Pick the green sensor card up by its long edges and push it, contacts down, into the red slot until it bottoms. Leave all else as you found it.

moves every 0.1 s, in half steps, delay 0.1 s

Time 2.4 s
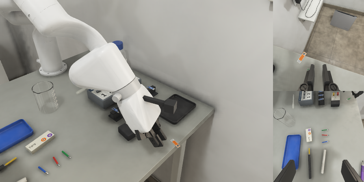C536 R418583329530582548571515431089e312489341 L513618356549584476456500410017e413519422

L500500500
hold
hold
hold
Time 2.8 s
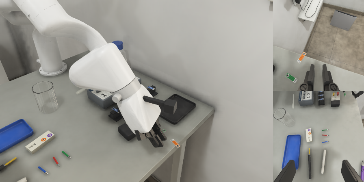C536 R418583329530582548571515431089e312489341 L513618356549584476456500410017e413519422

L501498502499492510500
L501496506499484519500
L506490511497478524500
L502494512497476529500
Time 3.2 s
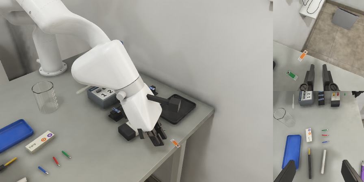C536 R418583329530582548571515431089e312489341 L513617357543588479463496407017e413519422

L506492515498476530500e515500503
L504492516498476530500
L503496519498476530500
L505494522498476530500
